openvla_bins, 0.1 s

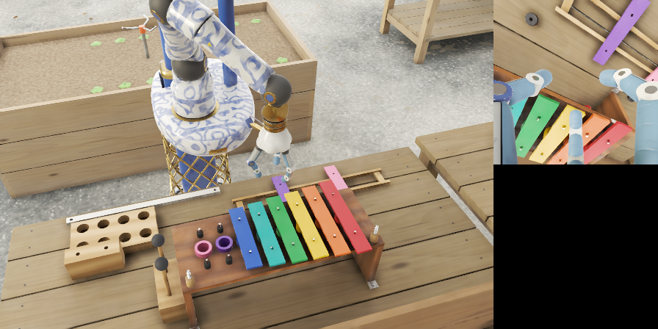R 71 16 1193, 1 75 66, 97 -18 18, 64, tips 0 -40 146, 34 20 146, -34 20 146. Base. Camera 1040, -3 -74 -67

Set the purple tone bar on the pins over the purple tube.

132 129 141 128 128 128 114 128 128 128 128 128 128 128 128 128 128 128 128
